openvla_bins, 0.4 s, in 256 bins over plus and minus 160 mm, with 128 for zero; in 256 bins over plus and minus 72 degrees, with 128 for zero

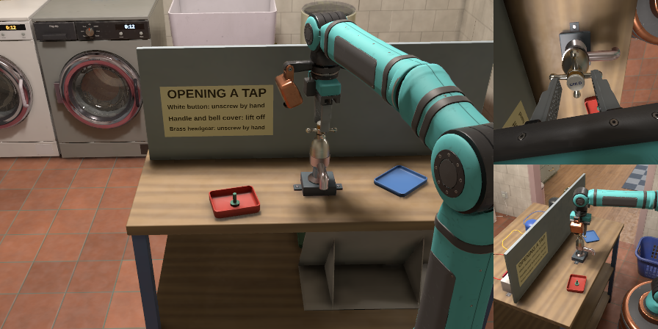R 182 -103 1330, 2 85 52, 17 51 -84, 42. Camera 1646, -2 -86 -52

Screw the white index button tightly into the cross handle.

128 128 128 127 55 84 97
